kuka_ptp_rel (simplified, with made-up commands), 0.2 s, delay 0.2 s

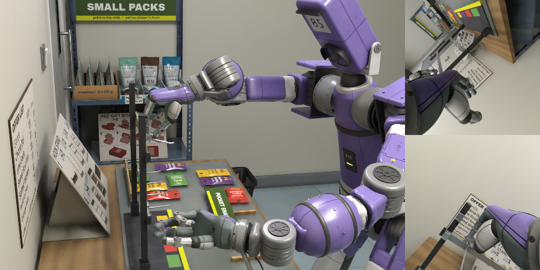R joints 114 5 -69 68 25 -89 66, 690 2 379, 40 -11 -91, 88 -24 42, 0, tips 15 36 124, 17 57 125, 7 45 63, -10 43 56. L joints 90 39 -71 42 -4 43 -22, 766 267 252, 99 -11 11, 10 99 11, 40, tips 15 -19 125, 24 -74 125, 7 -74 125, -10 -40 66. Torso joints 469. Base. Camera 1111 1102 757, -43 -85 -31, -89 45 2

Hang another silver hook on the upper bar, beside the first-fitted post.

R: PTP_REL {A1 -0.25, A2 0.05, A3 -0.07, A4 0.02, A5 -0.17, A6 0.18, A7 0.11}
L: PTP_REL {A1 -0.01, A2 0.03, A3 0.00, A4 0.07, A5 0.00, A6 -0.04, A7 0.00}
L: GRIP(40.3)
